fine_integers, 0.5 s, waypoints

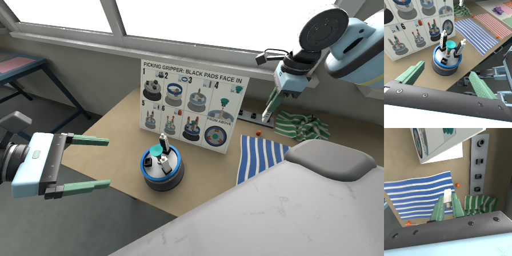R 381 -411 1003, 1 0 -100, 76 -65 1, 17. L 411 107 989, -1 -78 -62, -100 2 0, 108. Base. Head -25 50. Camera 192 -32 1282, 58 -27 -77, -42 -91 0
38123,-41083,100296,28459,13174,78,1717,41107,10652,98880,16649,-16958,8078,10848,0,0,0,-4346,8736

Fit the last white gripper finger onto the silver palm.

38376,-21261,105242,27030,16173,322,1095,41121,10684,98881,16651,-16959,8082,10848,-1,1,3,-4333,8751
